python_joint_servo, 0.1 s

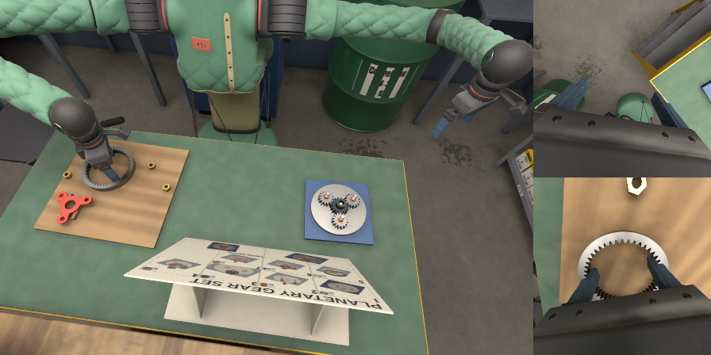R joints 117 58 -114 127 -79 81 -51, 603 -248 23, 0 0 -100, 90 44 0, 84. L joints 128 99 -104 112 -86 114 -135, 494 704 129, 0 0 -100, 50 -87 0, 110. Torso joints 480. Camera 1044 203 746, -50 -1 -86, -4 100 2
right.servo_j([2.048, 1.015, -1.985, 2.221, -1.385, 1.421, -0.888])
right.gripper.move(0.084)
left.servo_j([2.231, 1.722, -1.807, 1.954, -1.501, 1.992, -2.359])
left.gripper.move(0.110)
torso.move(0.480)

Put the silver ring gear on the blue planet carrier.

right.servo_j([2.046, 1.016, -1.985, 2.221, -1.386, 1.420, -0.889])
right.gripper.move(0.110)
